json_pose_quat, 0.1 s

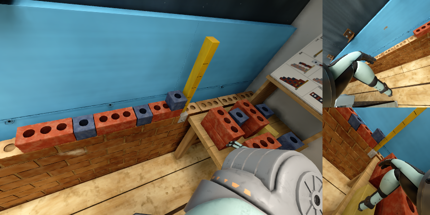R 27 -578 675, 12 -6 -99, 90 -41 14, 81, tips 13 -21 97, 18 99 98, 3 100 99. L 317 458 1120, 0 0 -100, -100 0 0, 81, tips 13 10 103, 18 -89 104, 3 -90 105. Base. Head -49 38. Camera 185 -64 1245, 34 -59 -73, -73 -66 20
{"right": {"position": [0.027, -0.578, 0.675], "rotation": [0.059, 0.838, 0.541, 0.034], "gripper": 0.081, "thumb": [0.013, -0.021, 0.097], "index": [0.018, 0.099, 0.098], "middle": [0.003, 0.100, 0.099]}, "left": {"position": [0.317, 0.458, 1.120], "rotation": [0.000, -0.706, 0.708, 0.000], "gripper": 0.081, "thumb": [0.013, 0.010, 0.103], "index": [0.018, -0.089, 0.104], "middle": [0.003, -0.090, 0.105]}, "base": [0.000, 0.000, 0.000], "head": [-0.853, 0.662]}

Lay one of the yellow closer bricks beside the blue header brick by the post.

{"right": {"position": [-0.010, -0.590, 0.670], "rotation": [0.055, 0.839, 0.541, 0.037]}, "left": {"rotation": [0.001, -0.707, 0.708, 0.001]}}
